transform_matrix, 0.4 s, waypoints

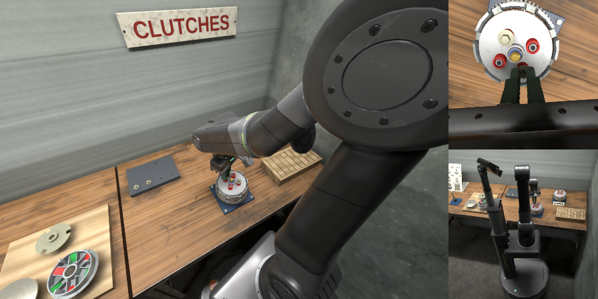R 126 346 967, 0 0 -100, -97 -25 0, 9. Base. Head 50 45. Camera -118 64 1476, 46 54 -71, 77 -64 0
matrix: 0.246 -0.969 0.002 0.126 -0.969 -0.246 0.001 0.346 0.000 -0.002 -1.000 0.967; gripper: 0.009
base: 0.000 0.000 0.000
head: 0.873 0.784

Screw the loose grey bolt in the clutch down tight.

matrix: 0.240 -0.971 -0.002 0.125 -0.971 -0.240 0.004 0.346 -0.004 0.001 -1.000 0.967; gripper: 0.024
head: 0.875 0.770
